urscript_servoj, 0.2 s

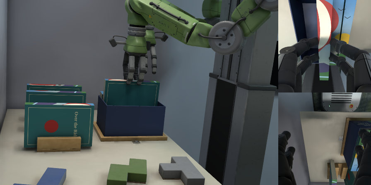R joints -4 -68 48 131 122 145 34, 200 -190 205, 0 0 -100, -4 100 0, 126, tips 18 -74 147, 18 74 147, -18 74 147, -18 -74 147. L joints -42 -43 69 86 124 144 -105, 293 -5 185, 0 -3 -100, -2 -100 3, 17, tips 18 16 146, 18 -18 146, -18 -17 146, -18 16 146. Torso joints 828. Camera 617 1116 372, -29 -94 -19, -96 28 9
servoj([-0.0637, -1.1805, 0.8420, 2.2812, 2.1337, 2.5305, 0.5911]) # right
rq_move(0) # right
set_thumb([0.018, -0.074, 0.147]) # right
set_index([0.018, 0.074, 0.147]) # right
set_middle([-0.018, 0.074, 0.147]) # right
set_ring([-0.018, -0.074, 0.147]) # right
servoj([-0.7408, -0.7452, 1.2029, 1.4983, 2.1681, 2.5189, -1.8387]) # left
rq_move(220) # left
set_thumb([0.018, 0.016, 0.146]) # left
set_index([0.018, -0.018, 0.146]) # left
set_middle([-0.018, -0.017, 0.146]) # left
set_ring([-0.018, 0.016, 0.146]) # left
set_torso([0.828])

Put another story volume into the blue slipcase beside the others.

servoj([-0.0639, -1.1805, 0.8421, 2.2876, 2.1240, 2.5434, 0.5814]) # right
servoj([-0.7335, -0.7021, 1.0949, 1.5131, 2.2733, 2.4026, -1.7544]) # left
rq_move(250) # left
set_thumb([0.018, -0.010, 0.132]) # left
set_index([0.018, 0.021, 0.124]) # left
set_middle([-0.018, 0.023, 0.122]) # left
set_ring([-0.018, -0.021, 0.124]) # left
set_torso([0.826])
